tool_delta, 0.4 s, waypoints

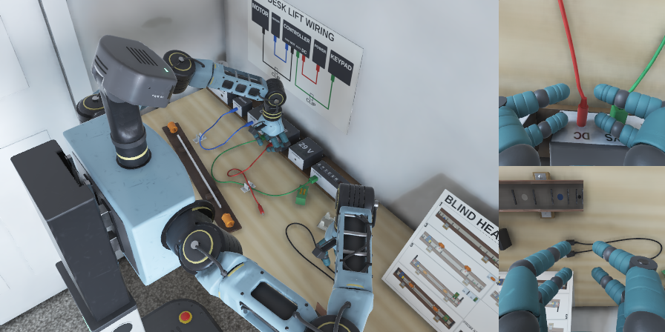R 203 948 603, 0 100 0, -60 0 80, 23, tips 19 -20 131, 19 20 131, -19 20 131, -19 -20 131. L 61 1112 1152, -5 100 -4, -66 0 75, 22, tips 19 19 109, 19 -19 109, -19 -23 110, -19 22 110. Base. Camera 1142, 0 72 69, 100 0 0

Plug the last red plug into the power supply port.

R501500500500500500499t500501500i500500500m500500500r500499500 L565506403500492500501t500501500i500500500m500503499r500497499 B500500500
